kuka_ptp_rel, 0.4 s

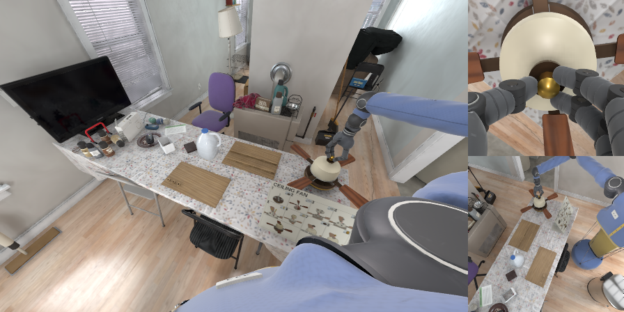R joints 68 90 -85 88 -73 0 93, 512 -861 991, 0 0 -100, 100 -9 0, 13, tips 0 -19 176, 15 17 177, -15 16 176. Torso joints 881. Base. Head -23 46. Camera 128 -44 1698, 64 -27 -72, -39 -92 -1

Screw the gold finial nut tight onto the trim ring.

PTP_REL {A1 -1.84, A2 -0.05, A3 1.83, A4 0.18, A5 0.01, A6 -0.23, A7 40.78}
GRIP(0.0)
